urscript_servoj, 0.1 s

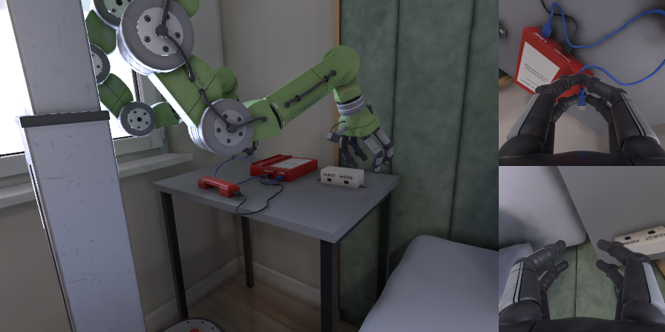R joints 12 -26 48 94 145 109 55, 491 -284 831, 41 -9 -91, 20 98 0, 46, tips 19 -31 147, 18 31 146, -18 31 147, -18 -31 147. L joints -7 -33 56 92 40 -119 3, 456 148 828, 31 -4 -95, -68 69 -25, 0, tips 18 3 147, 18 -6 147, -18 -11 146, -18 13 146. Torso joints 670. Base. Camera -186 -627 1007, 62 75 -23, 76 -65 -7
servoj([0.2084, -0.4600, 0.8339, 1.6341, 2.5264, 1.9094, 0.9536]) # right
rq_move(162) # right
set_thumb([0.019, -0.031, 0.147]) # right
set_index([0.018, 0.031, 0.146]) # right
set_middle([-0.018, 0.031, 0.147]) # right
set_ring([-0.018, -0.031, 0.147]) # right
servoj([-0.1290, -0.5743, 0.9696, 1.6026, 0.7035, -2.0700, 0.0560]) # left
rq_move(255) # left
set_thumb([0.018, 0.003, 0.147]) # left
set_index([0.018, -0.006, 0.147]) # left
set_middle([-0.018, -0.011, 0.146]) # left
set_ring([-0.018, 0.013, 0.146]) # left
set_torso([0.670])
set_base([0.000, 0.000, 0.0000])

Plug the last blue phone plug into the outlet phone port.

servoj([0.2087, -0.4607, 0.8339, 1.6349, 2.5270, 1.9092, 0.9534]) # right
rq_move(163) # right
set_thumb([0.019, -0.032, 0.147]) # right
set_index([0.018, 0.030, 0.146]) # right
set_middle([-0.018, 0.030, 0.147]) # right
set_thumb([0.018, -0.029, 0.125]) # left
set_index([0.018, 0.037, 0.113]) # left
set_middle([-0.018, 0.031, 0.116]) # left
set_ring([-0.018, -0.030, 0.116]) # left
set_base([0.000, 0.000, -0.1068])
